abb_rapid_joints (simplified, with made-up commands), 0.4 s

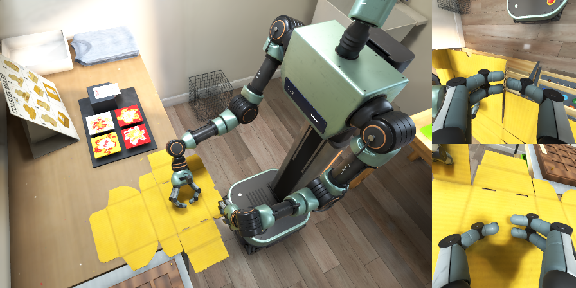R joints 24 -10 59 43 -76 -16, 555 32 11, 10 78 -62, 97 7 24, 17, tips 0 -16 127, 12 18 130, -12 18 130. L joints 5 0 100 31 -103 -82, 440 123 30, 0 -50 -87, 0 87 -50, 1, tips 0 11 129, 12 -7 130, -12 -7 130. Torso joints 747. Base. Camera 700 421 1028, -30 -49 -82, -90 43 7
T_ROB_R: MoveAbsJ [24.2,-9.8,58.7,43.4,-76.4,-15.7], v10, fine, tool0;
T_ROB_R: g_MoveTo 17.3;
T_ROB_R: Set_thumb [0.0,-16.3,127.1];
T_ROB_R: Set_index [11.5,17.9,130.4];
T_ROB_R: Set_middle [-11.5,18.3,130.3];
T_ROB_L: MoveAbsJ [5.2,0.4,99.6,31.2,-102.6,-82.4], v10, fine, tool0;
T_ROB_L: g_MoveTo 1.3;
T_ROB_L: Set_thumb [0.0,11.4,129.2];
T_ROB_L: Set_index [11.5,-7.1,130.5];
T_ROB_L: Set_middle [-11.5,-6.8,130.0];
Set_torso [747.3];
Set_base [0.0,0.0,0.0];

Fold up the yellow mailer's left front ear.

T_ROB_R: MoveAbsJ [24.0,-9.6,56.2,43.7,-74.3,-18.0], v40, fine, tool0;
T_ROB_R: g_MoveTo 21.9;
T_ROB_R: Set_thumb [0.0,-21.0,130.9];
T_ROB_R: Set_index [11.5,17.5,130.5];
T_ROB_R: Set_middle [-11.5,17.5,130.5];
T_ROB_L: MoveAbsJ [5.7,0.4,99.1,31.3,-102.8,-82.3], v10, fine, tool0;
T_ROB_L: g_MoveTo 14.5;
T_ROB_L: Set_thumb [0.0,15.9,130.1];
T_ROB_L: Set_index [11.5,-14.7,130.3];
T_ROB_L: Set_middle [-11.5,-14.9,130.0];
Set_torso [745.6];
Set_base [0.0,0.1,0.0];
